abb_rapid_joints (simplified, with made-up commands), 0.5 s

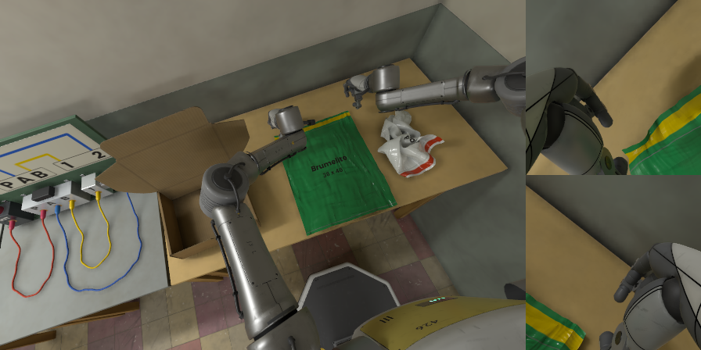R joints 87 45 -120 74 60 -24 77, 833 -261 881, 1 0 -100, 100 5 1, 23, tips 15 23 122, 17 78 123, 7 47 80, -11 43 71. L joints 82 28 -101 74 49 -55 80, 805 67 880, 2 16 -99, -100 5 -1, 24, tips 15 -23 123, 17 -78 123, 7 -47 80, -10 -43 71. Torso joints 739. Base. Camera 249 205 1693, 43 -2 -90, -30 -95 -12
T_ROB_R: MoveAbsJ [87.0,45.1,-119.9,73.6,60.3,-23.9,76.7], v10, fine, tool0;
T_ROB_R: g_MoveTo 22.8;
T_ROB_R: Set_thumb [15.2,23.3,122.1];
T_ROB_R: Set_index [16.9,78.0,123.1];
T_ROB_R: Set_middle [7.1,46.7,80.4];
T_ROB_R: Set_ring [-11.1,43.4,71.3];
T_ROB_L: MoveAbsJ [82.4,28.5,-100.8,74.2,49.0,-55.2,80.1], v10, fine, tool0;
T_ROB_L: g_MoveTo 23.6;
T_ROB_L: Set_thumb [15.1,-22.9,122.6];
T_ROB_L: Set_index [16.8,-78.5,123.5];
T_ROB_L: Set_middle [7.0,-46.9,79.9];
T_ROB_L: Set_ring [-10.4,-43.4,71.1];
Set_torso [738.9];
Set_base [0.0,0.0,0.0];

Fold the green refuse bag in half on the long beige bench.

T_ROB_R: MoveAbsJ [81.8,43.8,-117.1,76.2,46.4,-26.9,87.6], v150, fine, tool0;
T_ROB_R: g_MoveTo 22.9;
T_ROB_R: Set_thumb [15.5,23.3,122.2];
T_ROB_R: Set_index [16.9,77.9,123.1];
T_ROB_R: Set_middle [7.1,46.7,80.6];
T_ROB_R: Set_ring [-11.1,43.3,71.4];
T_ROB_L: MoveAbsJ [79.4,25.2,-103.3,69.4,46.7,-52.2,82.6], v100, fine, tool0;
T_ROB_L: g_MoveTo 23.9;
T_ROB_L: Set_thumb [15.5,-22.7,122.7];
T_ROB_L: Set_index [16.8,-78.6,123.7];
T_ROB_L: Set_middle [6.3,-47.0,79.8];
T_ROB_L: Set_ring [-10.5,-44.1,70.6];
Set_base [-0.1,0.0,0.0];
